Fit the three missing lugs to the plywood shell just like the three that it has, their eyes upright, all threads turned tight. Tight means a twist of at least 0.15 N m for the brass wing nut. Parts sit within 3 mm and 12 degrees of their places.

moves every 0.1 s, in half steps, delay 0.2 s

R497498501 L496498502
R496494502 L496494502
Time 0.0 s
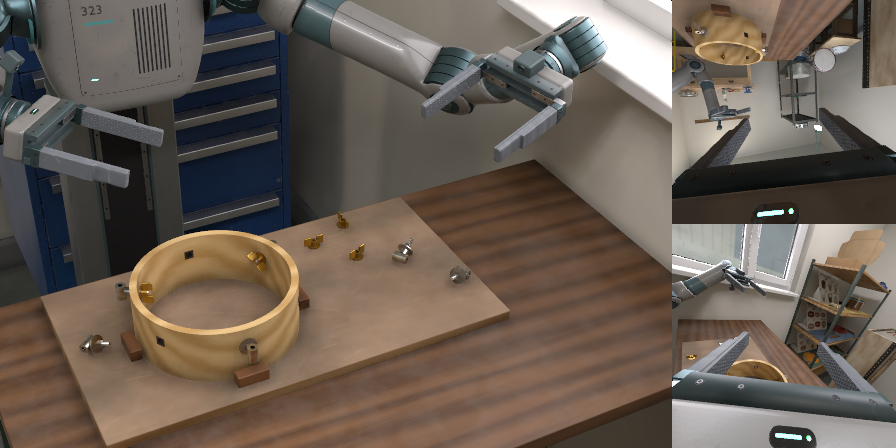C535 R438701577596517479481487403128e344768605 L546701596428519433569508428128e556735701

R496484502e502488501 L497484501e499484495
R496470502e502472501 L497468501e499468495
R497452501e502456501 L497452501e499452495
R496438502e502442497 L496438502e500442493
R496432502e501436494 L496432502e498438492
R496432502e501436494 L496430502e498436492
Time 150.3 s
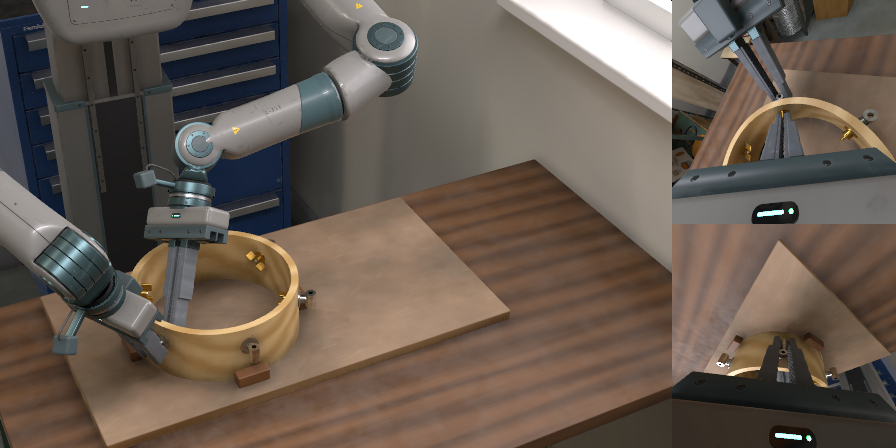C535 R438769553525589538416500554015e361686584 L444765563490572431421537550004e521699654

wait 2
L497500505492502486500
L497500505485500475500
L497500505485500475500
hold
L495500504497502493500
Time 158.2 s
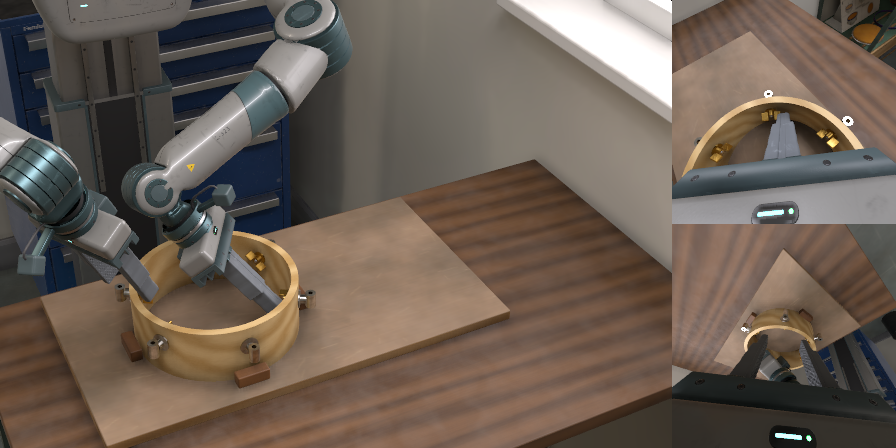C535 R434733547525589539416500554060e357667582 L481767577564577497495500400000e494682635

L502508504
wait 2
L502510504
L502514504
L502516504
L501518503
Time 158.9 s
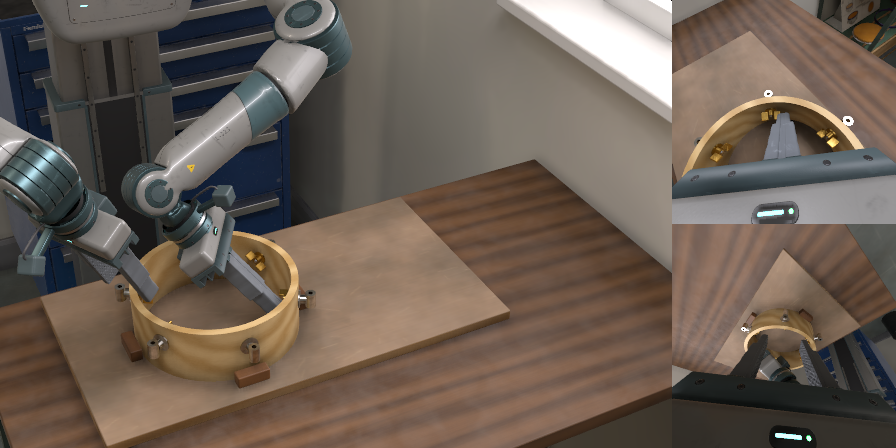C535 R434733547525589539416500554060e357667582 L481768577564577497495500400000e494682635

L501518503
L502518504
L502516504
hold
hold
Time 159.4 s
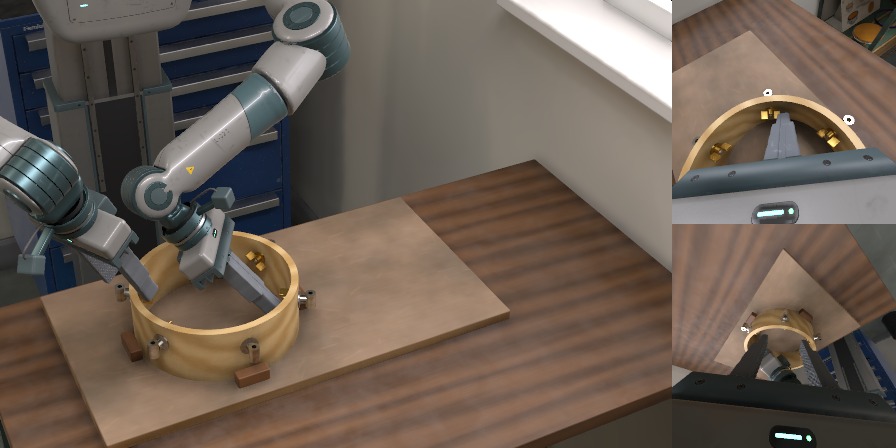C535 R434733547525589539416500554060e357667582 L481769577564577497495500400000e493683635

hold
hold
hold
hold
L504516505
L504518505
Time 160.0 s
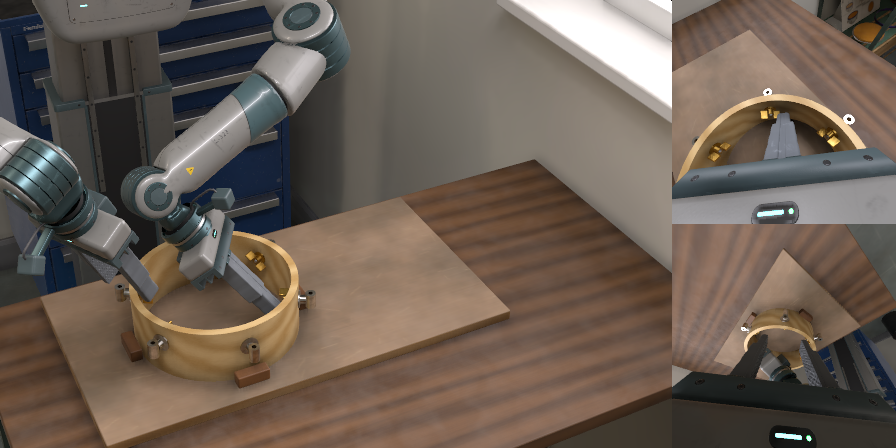C535 R434733547525589539416500554060e357667582 L481769577564577497495500400000e493683635

L504522505
L504522505
L504524505
hold
L504522505
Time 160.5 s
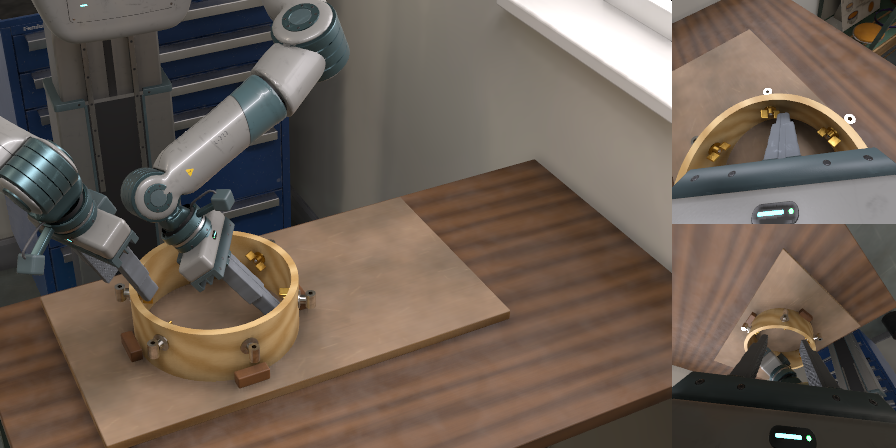C535 R434732547525589539416500554060e357667582 L481769577564577497495500400000e493684635

hold
hold
hold
hold
hold
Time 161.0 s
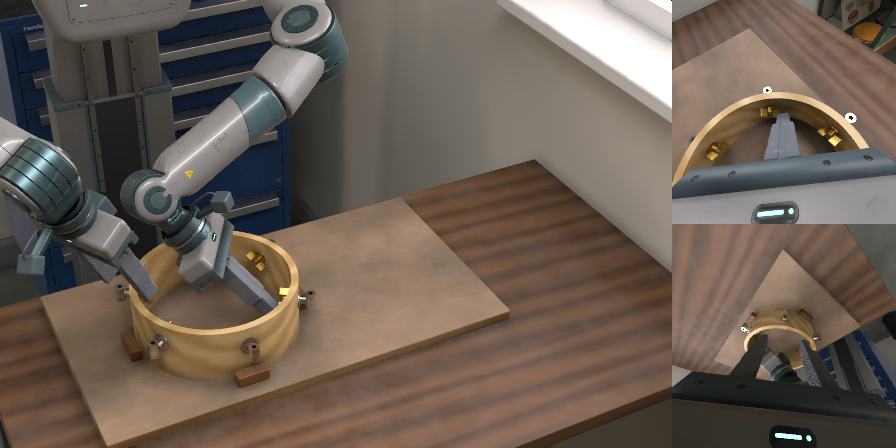C535 R434733547525589539416500554060e358667582 L481770577564577497495500400000e493685635

hold
hold
hold
hold
hold
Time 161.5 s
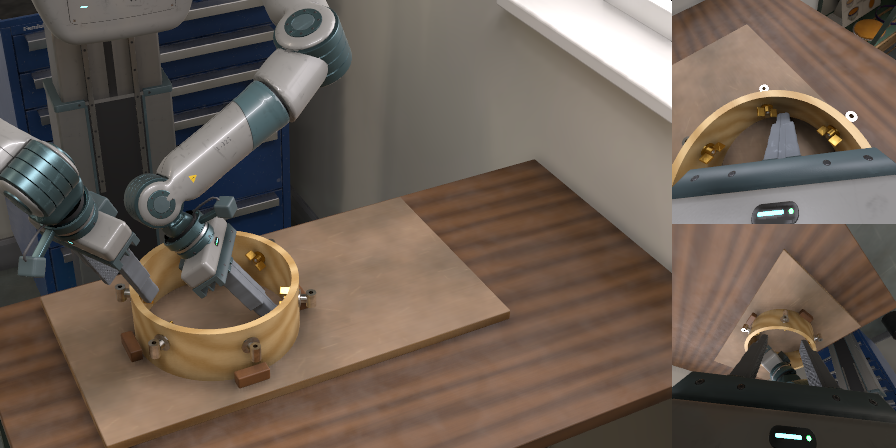C535 R434733547525589539416500554060e357667582 L481772577563578497495500400000e494685635

hold
L496500502
L492500502
L483498501e480500495
L478496501e476500493
L474490501e475496492
L472488504
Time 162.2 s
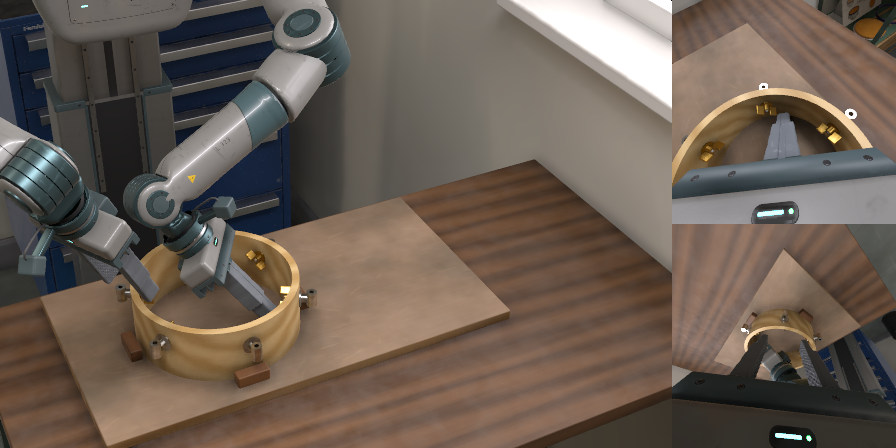C535 R434733547525589539416500554060e357667582 L480772577563578497495500400000e492685635

L475482515501500503500
L480472525500500507500
L484446535500500519500
L487416537503500534540
L490388529502500546540e603428530
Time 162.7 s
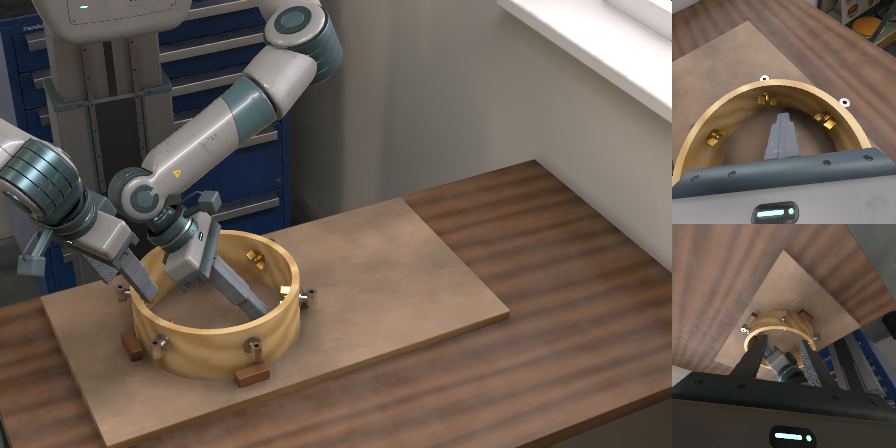C535 R434733547525589539416500554060e357667582 L474769579561579497495500400000e493682635

L495372520503500553540e611428541
L500368512503500556520e601434542
L503372507505500554500e591444546
L504396505504500544500
L505422503502500532500
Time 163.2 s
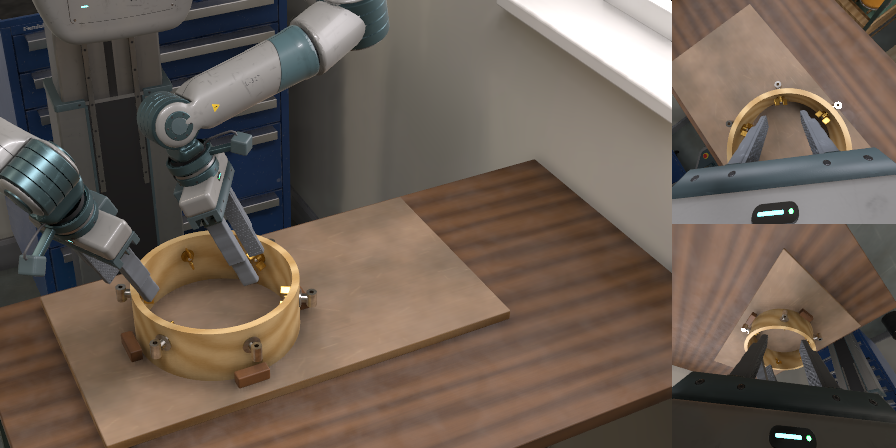C535 R434732547525589539416500554060e357667582 L473747583533594498495500400060e514668643

L503456502
L503478502502500508500
hold
hold
hold
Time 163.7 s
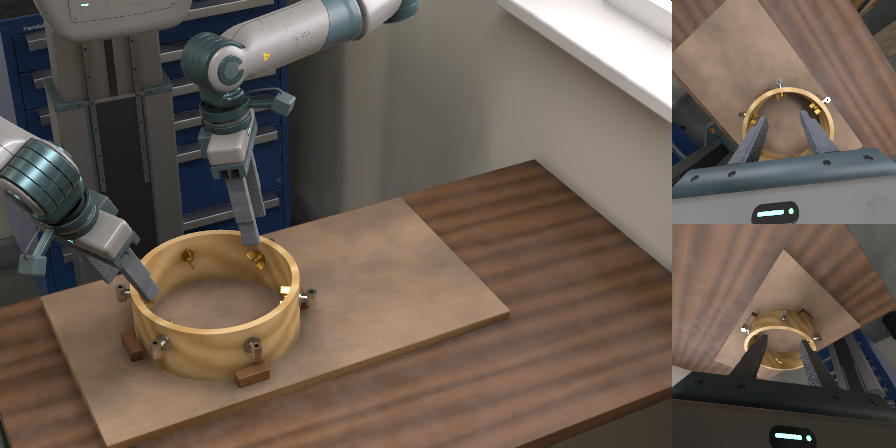C535 R434733547525589539416500554060e357667582 L473735583516599499495500400060e521665647

hold
hold
hold
hold
hold
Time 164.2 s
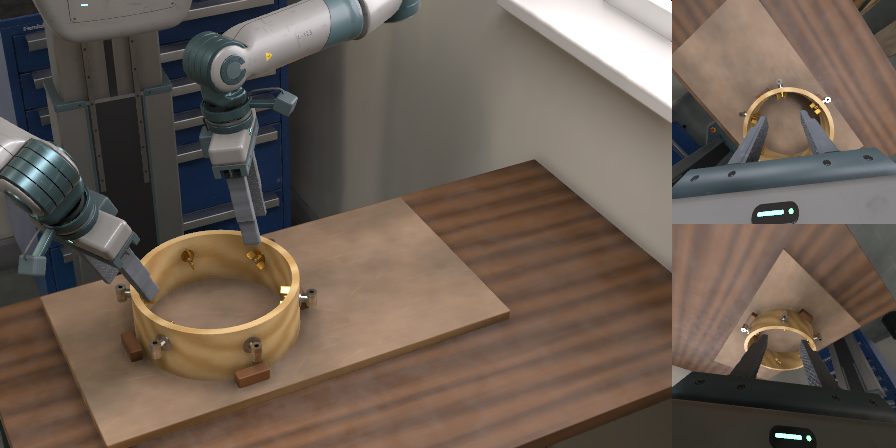C535 R434733547525589539416500554060e357667582 L474734583515599500495500400060e521665647

hold
hold
hold
hold
hold
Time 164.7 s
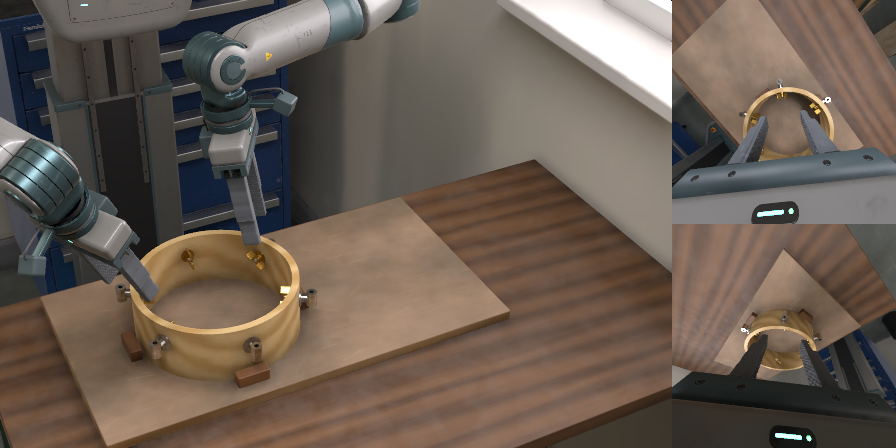C535 R434733547525589539416500554060e357667582 L474735583515599500495500400060e521665647

done
